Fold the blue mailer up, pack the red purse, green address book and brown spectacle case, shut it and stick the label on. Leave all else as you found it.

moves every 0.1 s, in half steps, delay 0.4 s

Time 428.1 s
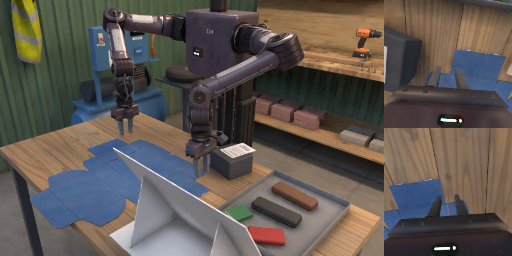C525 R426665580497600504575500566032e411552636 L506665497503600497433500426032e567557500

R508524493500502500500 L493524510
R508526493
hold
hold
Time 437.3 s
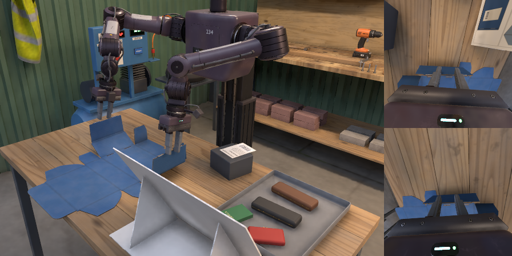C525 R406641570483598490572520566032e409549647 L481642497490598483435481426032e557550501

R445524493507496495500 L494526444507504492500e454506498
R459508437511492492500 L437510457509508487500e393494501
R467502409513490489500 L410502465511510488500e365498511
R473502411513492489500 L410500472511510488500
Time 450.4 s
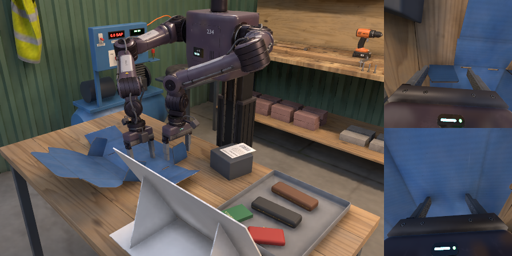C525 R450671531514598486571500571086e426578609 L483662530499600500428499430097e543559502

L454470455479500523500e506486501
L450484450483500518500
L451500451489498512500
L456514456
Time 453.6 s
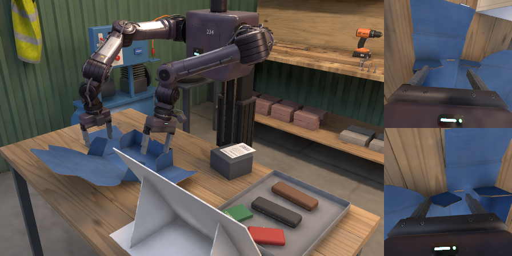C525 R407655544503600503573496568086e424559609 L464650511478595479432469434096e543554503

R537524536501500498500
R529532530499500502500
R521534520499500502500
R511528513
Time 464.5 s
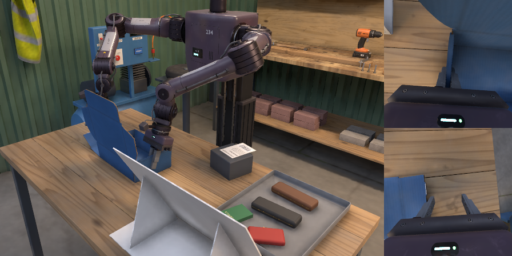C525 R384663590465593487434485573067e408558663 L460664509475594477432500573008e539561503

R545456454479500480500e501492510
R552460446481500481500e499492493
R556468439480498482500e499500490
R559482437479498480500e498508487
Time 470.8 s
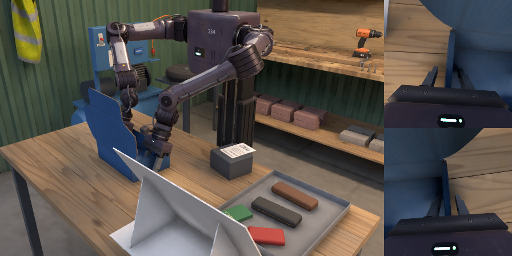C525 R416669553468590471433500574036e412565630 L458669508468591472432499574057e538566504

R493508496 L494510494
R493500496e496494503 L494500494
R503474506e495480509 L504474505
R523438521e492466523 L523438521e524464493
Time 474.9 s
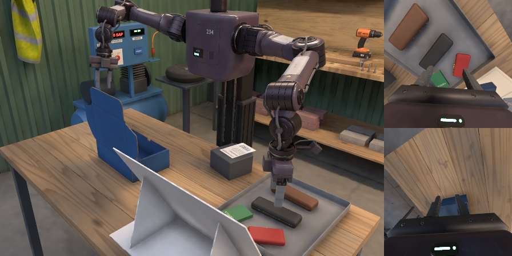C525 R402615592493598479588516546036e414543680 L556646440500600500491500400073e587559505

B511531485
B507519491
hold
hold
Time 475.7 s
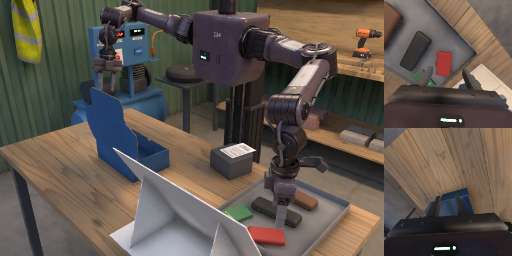C525 R408615583491598481590516541036e424543672 L553647423500600501486501401073e588559487

hold
hold
hold
hold
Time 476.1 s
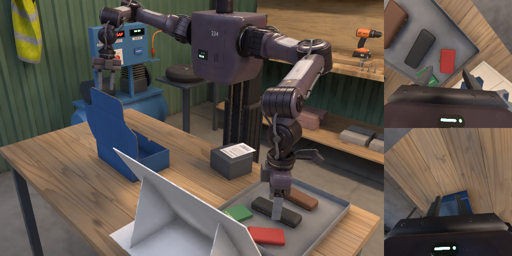C525 R406615586492598480590516541036e423543672 L552645426500600500486500401073e587559488

L504524502
L506552501
L507562504500498500500
L506558506
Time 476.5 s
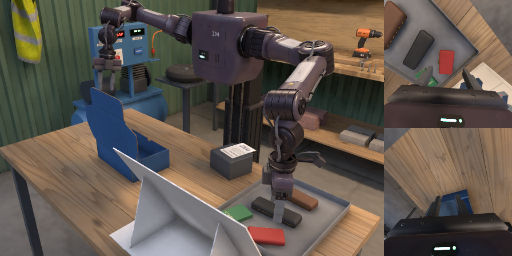C525 R407615585492598480590516541036e423543672 L552646425500600500486500401073e587559488

L504552505
L503548504
L501546503
L501542503498500499500
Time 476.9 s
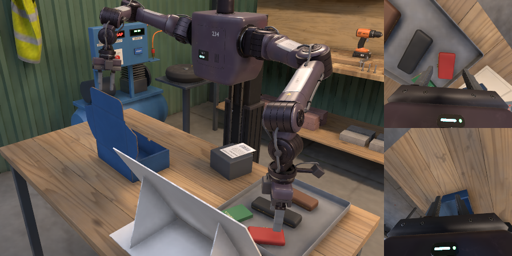C525 R407615585492598480590516541036e423543672 L553655425500600501486501401073e586562487

L501524503
hold
hold
hold
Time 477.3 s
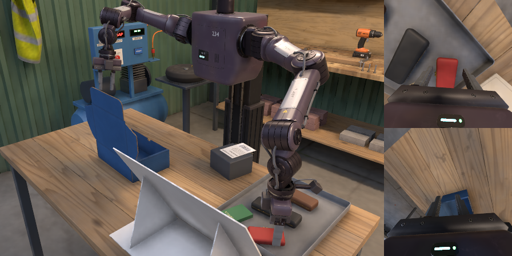C525 R407615585492598480590516541036e423543672 L554667425500600501487501401073e583567487

hold
hold
hold
hold
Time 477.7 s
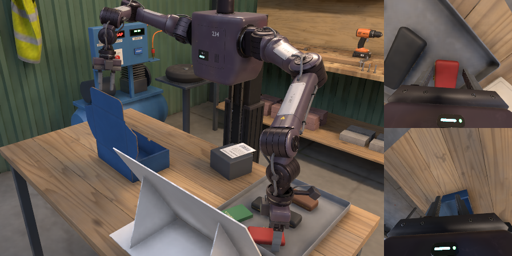C525 R407615585492598480590516541036e423543672 L554670425500600500487500401073e582568487

hold
L501496503500500500494
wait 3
L501498503499500502494
hold
L501498503500500500494
hold
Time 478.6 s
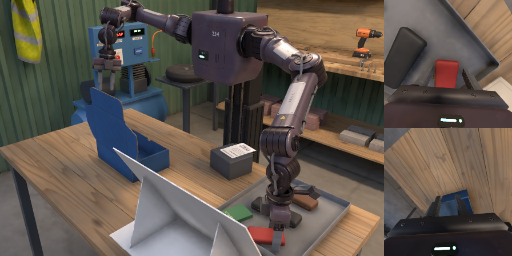C525 R407615585492598480590516541036e423543672 L554670425500600500487500401068e582568487

L501498503500500500494
hold
L501498503500500500494
hold
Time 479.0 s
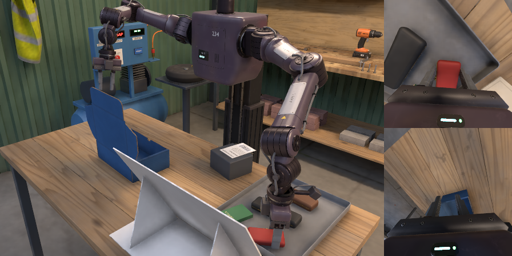C525 R407615585492598480590516541036e423543672 L554670425500600500487500401057e582568487

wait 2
L500480504
L500450504
L501420503
L501398503
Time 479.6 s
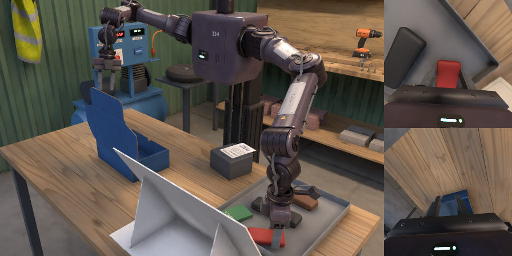C525 R407615585492598480590516541036e423543672 L554670425500600500487500401056e582568487

L489398517
L468412535500504500500e517468507
L446438553500510500500e509470505
L431472569501512498500e497482501
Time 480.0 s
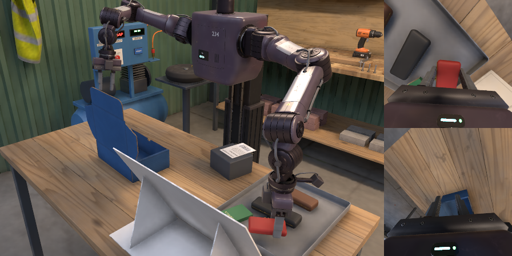C525 R407615585492598480590516541036e423543672 L554658425500600500487500401056e586564487

L421494578501514498500e490494497
L421500580500514500500e487498495
L421500578501514503500e474486493
L421500578502514501500e465482490
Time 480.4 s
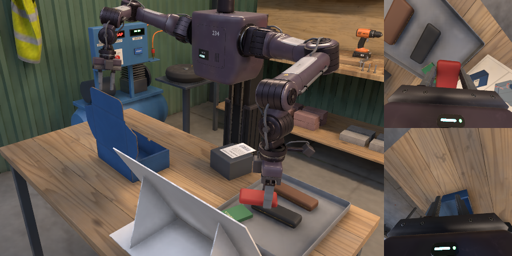C525 R407615585492598480590516541036e423543672 L545641433500600500482500402056e591557489

L421498578500514500500
L421500578500514500500
L421500578502514501500e447482489
L421498578502514501500e437476491
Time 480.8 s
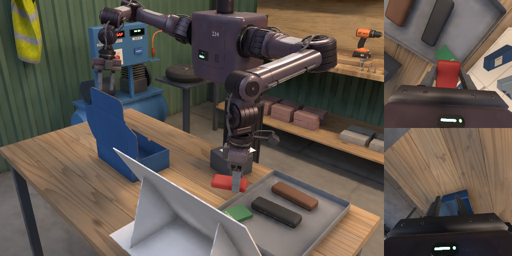C525 R407615585492598480590516541036e423543672 L528642450500600500472500404056e589555489

L421498578499514502500e431484492
L421500578499514502500
L422498576502514501500
L424500577502514501500e416484505
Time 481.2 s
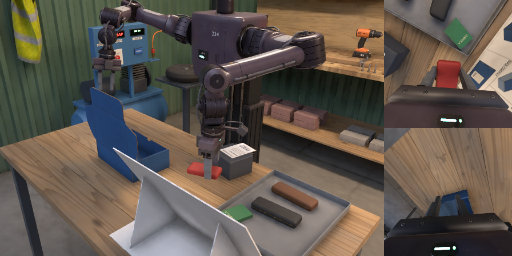C525 R407615585492598480590516541036e423543672 L510642467500600500461500408056e580553486

L422500576500514500500e407478511
L422498576500514500500e407486516
L421498578500514500500e410498520
L421500578499514502500e412502525
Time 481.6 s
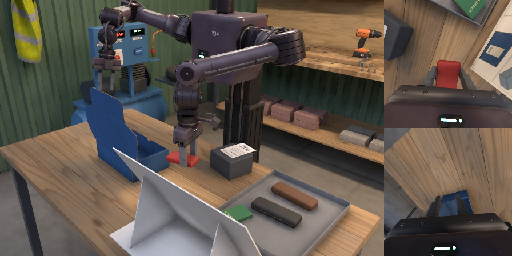C525 R407615585492598480590516541036e423543672 L492642484500600500452500412056e565550485

L422500576501512503500e412502532
L425500576502512501500e414506538
L425498576500514500500e414506545
L423500575499514502500e414506554
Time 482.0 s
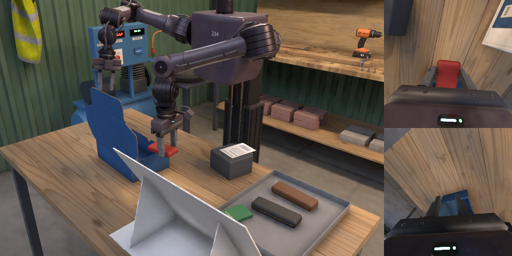C525 R406615585492598480590516541036e423543672 L474642501501600499442500418056e545547489

L423500575499514502500e418508560
L424498577502514501500e420508568
L429506573502514501500
L435524565499512502500
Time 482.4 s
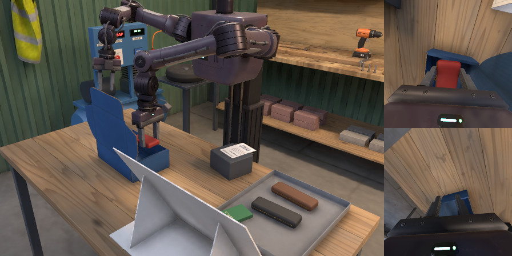C525 R406615585492598480590516541036e423543672 L457643518501600500434500424056e526547497

L455546546499508502500
L481570519
L499584502
L504588497
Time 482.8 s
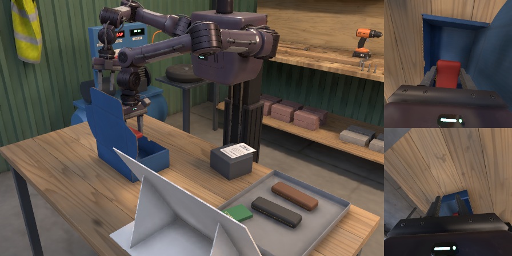C525 R406615586492598480590516541036e423543672 L440644535501600500427500432056e508549511

L504572497
L504546500
L504522500
hold
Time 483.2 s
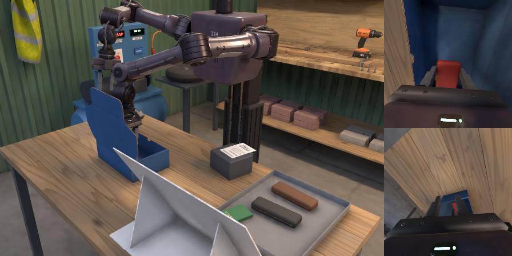C525 R406615585492598480590516541036e423543672 L435661539500600500425500434056e501559520

hold
hold
L503498499
L503498499500500500517
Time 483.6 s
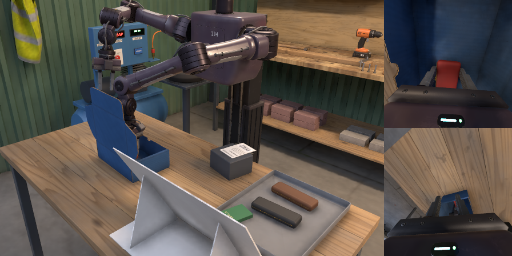C525 R406615586492598480590516541036e423543672 L435670539500600500425500434056e500567522

hold
hold
hold
hold
hold
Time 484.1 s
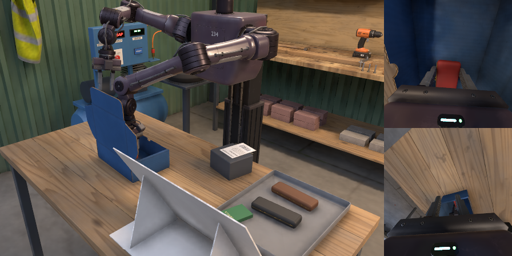C525 R406615585492598480590516541036e423543672 L435670539500600500425500434056e500567522

L504490502
L504452502
L504410497500502500500
L511394492500504500500
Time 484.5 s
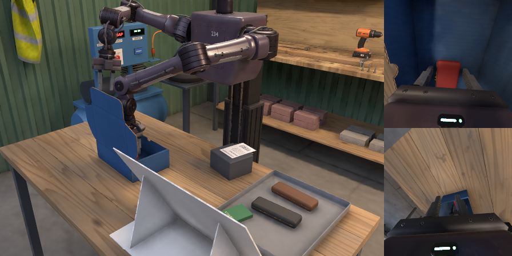C525 R406615585492598480590516541036e423543672 L435670539500600500425500434073e500567522

L525400484500510500500
L549434460500524500500
L572470439501536498500e558464438
R504498497 L585490427501542498500e565470439
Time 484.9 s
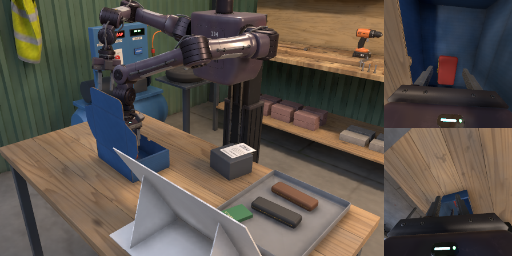C525 R406615585492598480590516541036e423543672 L435657539500600500425500434073e501561520

L585496427500544500500e573474441
L585498427500544500500e573478449
L585496427500544500500
L584496429500544500500
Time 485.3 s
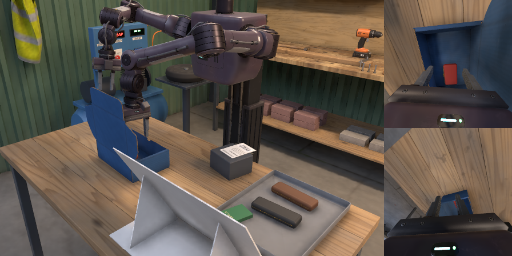C525 R406615585492598480590516541036e423543672 L447645528500600500413500451073e511550508

L584498429500544500500
L585498427501544498500
L583496427501542498500
L583496427500542500500e584504479
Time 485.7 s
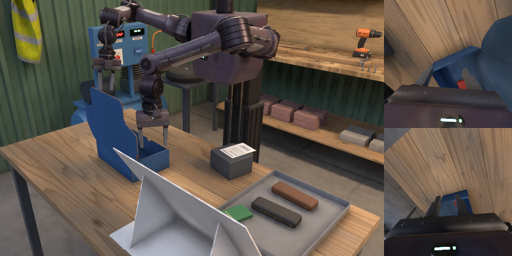C525 R406615585492598480590516541036e423543672 L465644512499600500401499483073e529544496

L585496427500544500500e584510484
L585496427498544499500e584516488
L584496429498544499500
L585498427500544500500
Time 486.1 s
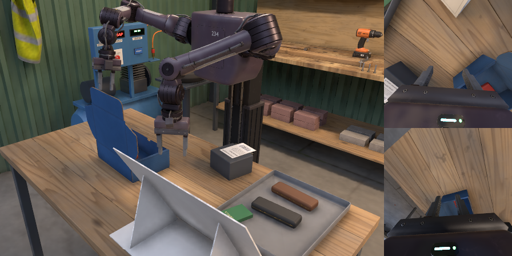C525 R406615585492598480590516541036e423543672 L483644496500600500401500516073e548541489

L583496427500544500500
L582496428500546500500e563522505
L584496429498546499500
L585498430498544499500
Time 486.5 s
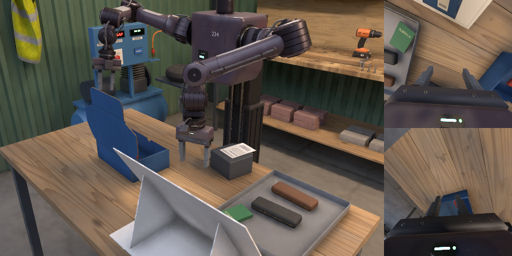C525 R407615585492598480590516541036e423543672 L502643480500600500412500548073e568544487

L578500431500542500500
L564526444500536500500e525524504
L547546459498526499500e510534499
L527536480498514499500
